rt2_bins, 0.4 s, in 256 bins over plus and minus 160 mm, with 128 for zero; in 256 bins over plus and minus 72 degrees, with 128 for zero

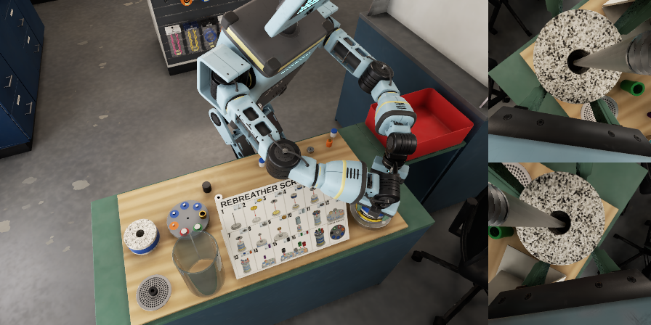R 643 -151 99, -5 21 -98, 97 24 0, 75. L 616 -46 98, 5 -19 -98, -97 -26 0, 77. Base. Camera 736 -824 1084, -46 43 -78, 73 69 -5

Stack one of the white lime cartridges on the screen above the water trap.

0 128 128 125 128 128 128 87 127 128 125 128 128 128 85 128 128 128
